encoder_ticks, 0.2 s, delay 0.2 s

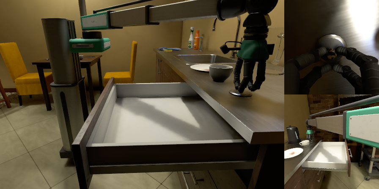R joints 51 295 295 2 -89 -127, 735 -830 166, 4 0 -100, 24 97 1, 17, tips 18 -17 146, 18 16 146, -18 9 143, -18 -9 143. Torso joints 850. Camera 382 -1330 332, 3 94 -35, 100 -3 -1
2626,295,295,2066,1039,605,17,18,-17,146,18,16,146,-18,9,143,-18,-9,143,850

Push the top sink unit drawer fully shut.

2661,272,272,2202,1136,556,31,18,-23,146,18,24,146,-18,23,146,-18,-23,146,850
